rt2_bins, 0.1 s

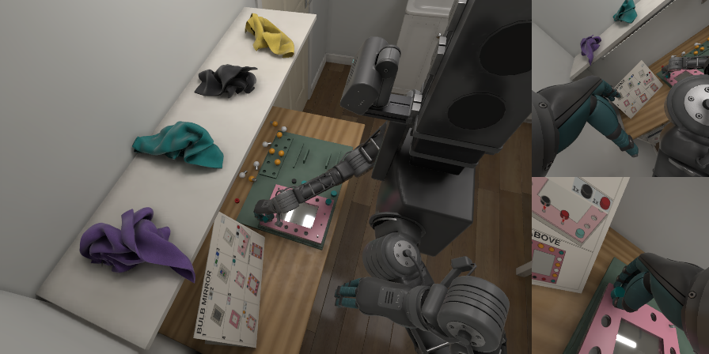R 483 68 59, -1 1 -100, 100 -3 -1, 17, tips 14 31 124, 24 62 125, 7 64 124, -10 43 56. L 71 375 574, 0 0 -100, -100 0 0, 96, tips 15 12 123, 21 -106 124, 4 -106 125, -13 -107 122. Base. Camera 159 537 1250, 28 -47 -84, -93 -36 -11

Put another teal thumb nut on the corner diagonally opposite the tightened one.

0 128 128 128 128 128 91 248 128 128 128 128 128 128 128 128 128 128 128 128 128 128 128 128 128 128 0 128 128 128 128 128 128 128 128 128 128 128 128 128 128 128
